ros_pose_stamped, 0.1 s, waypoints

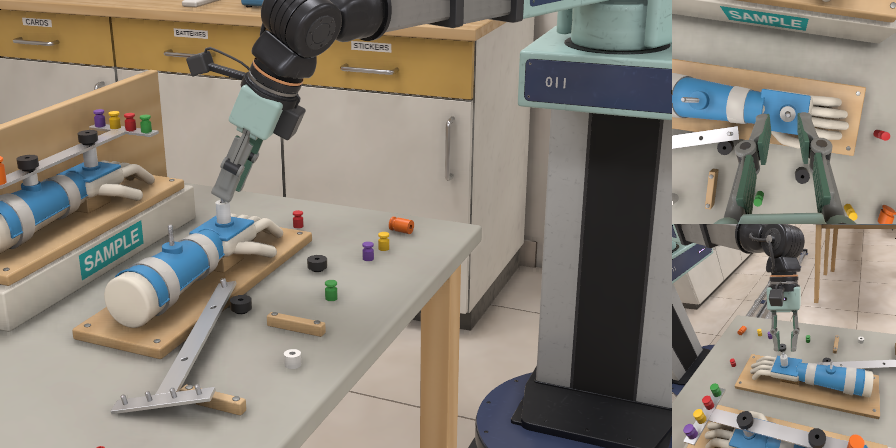R 671 -344 107, 8 -43 -90, -98 -18 0, 28. Camera 1678 291 516, -84 -41 -37, -43 90 -2
pose: {position: {x: 0.6710, y: -0.3435, z: 0.1070}, orientation: {x: 0.749, y: -0.624, z: 0.172, w: 0.143}}
gripper: {position: 0.0277}

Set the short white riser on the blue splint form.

pose: {position: {x: 0.7357, y: -0.2684, z: 0.1101}, orientation: {x: 0.803, y: -0.547, z: 0.197, w: 0.134}}
gripper: {position: 0.0318}
